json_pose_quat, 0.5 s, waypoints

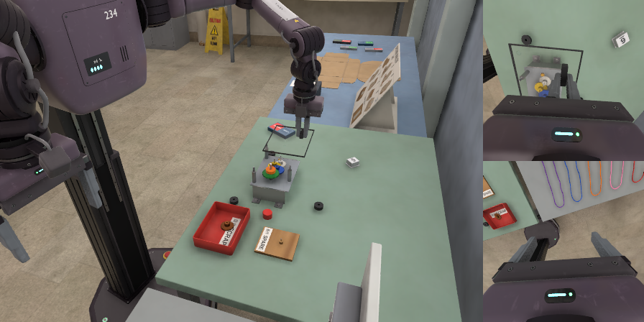R 417 -358 360, 0 0 -100, 0 -100 0, 110. L 480 376 145, 0 0 -100, 98 21 0, 11. Base. Camera 845 -512 711, -46 68 -58, 85 53 -5
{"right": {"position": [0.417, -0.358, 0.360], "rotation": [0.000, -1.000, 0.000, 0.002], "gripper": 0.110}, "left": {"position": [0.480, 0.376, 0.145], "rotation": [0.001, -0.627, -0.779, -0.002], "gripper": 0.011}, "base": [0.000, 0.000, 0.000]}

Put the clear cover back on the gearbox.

{"right": {"position": [0.417, -0.359, 0.360], "rotation": [0.001, -1.000, 0.000, 0.002]}, "left": {"position": [0.473, 0.300, 0.136], "rotation": [0.000, -0.626, -0.780, 0.001], "gripper": 0.000}}
